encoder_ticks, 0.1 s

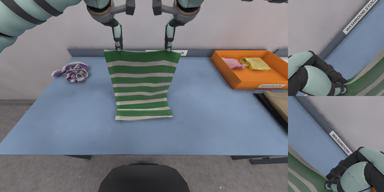R joints 130 58 -88 98 119 -93 96, 552 -91 1100, -8 0 -100, 100 1 -8, 0, tips 13 31 105, 18 42 105, 3 44 107. L joints 110 54 -60 98 118 -118 107, 551 92 1100, -8 0 -100, -100 0 8, 0, tips 12 -32 105, 18 -42 106, 3 -40 105. Torso joints 172. Base. Head 0 40. Camera 191 0 1279, 60 0 -80, 0 -100 0
3526,2713,1045,3162,3407,987,3136,0,13,31,105,18,42,105,3,44,107,3303,2661,1368,3162,3387,703,3262,0,12,-32,105,18,-42,106,3,-40,105,172,0,0,2048,2048,2504

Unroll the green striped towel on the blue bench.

3493,2697,1044,3140,3366,1014,3119,0,19,70,80,14,17,90,4,28,97,3269,2645,1374,3145,3327,730,3232,0,19,-72,80,15,-15,89,5,-27,96,172,0,0,2048,2047,2504
